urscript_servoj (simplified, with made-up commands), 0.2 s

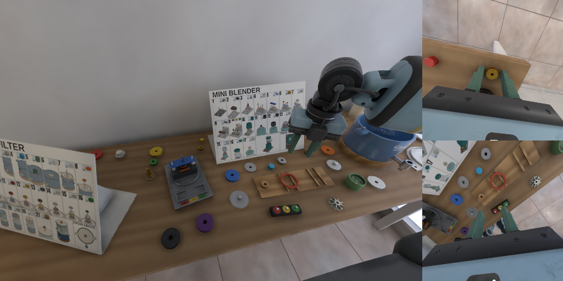R joints 124 65 -90 112 -86 93 77, 463 -336 215, 1 1 -100, -50 -87 -1, 38. L joints 109 87 -113 63 -74 61 -27, 342 732 16, 0 0 -100, 0 100 0, 37. Torso joints 392. Base. Head -12 43. Camera 200 -18 561, 71 -16 -69, -21 -98 0
right: servoj([2.1599, 1.1415, -1.5710, 1.9628, -1.4958, 1.6307, 1.3493])
right: rq_move(168)
left: servoj([1.9014, 1.5103, -1.9748, 1.1034, -1.2991, 1.0707, -0.4779])
left: rq_move(169)
set_torso([0.392])
set_base([0.000, 0.000, 0.0000])
set_head([-0.2155, 0.7553])

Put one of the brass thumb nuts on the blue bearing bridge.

left: servoj([1.9016, 1.5109, -1.9745, 1.1043, -1.2999, 1.0711, -0.4775])
left: rq_move(185)
